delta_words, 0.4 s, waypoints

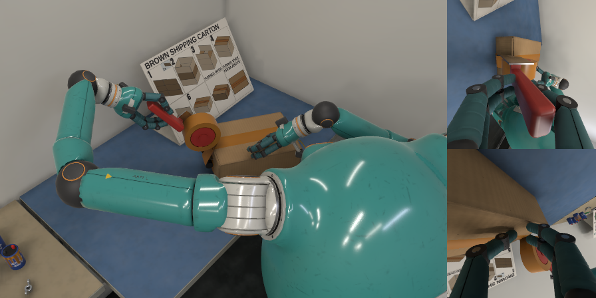R 93 843 888, -77 64 10, -35 -28 -89, 14, tips 0 -16 144, 12 16 147, -12 15 146. L -162 718 891, 76 60 24, 58 -80 17, 17, tips 0 17 145, 12 -17 146, -12 -17 146. Base. Camera 1786, 0 69 73, 100 0 0

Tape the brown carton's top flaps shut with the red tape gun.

R down 10 away 2 tipnear 1 tipright 1 open 13t500487504i500500500m500500500 L right 29 up 29 away 10 tipnear 5 tipleft 18 close 15t500474486i500522492m500523492 B500500500
